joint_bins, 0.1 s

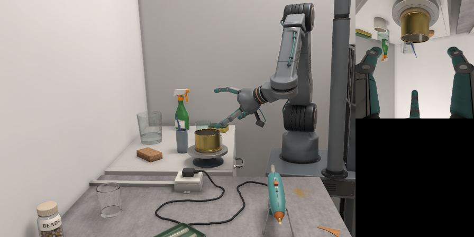R joints -80 5 133 -92 95 50, 321 214 980, 83 -36 -43, 54 71 45, 142, tips 0 -82 146, 71 41 147, -70 41 146. Torso joints 344. Camera 67 1460 1269, 33 -92 -24, -94 -32 -6

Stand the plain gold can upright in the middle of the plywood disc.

128 128 128 128 128 128 255 128 128 128 128 128 128 128 128 128 128
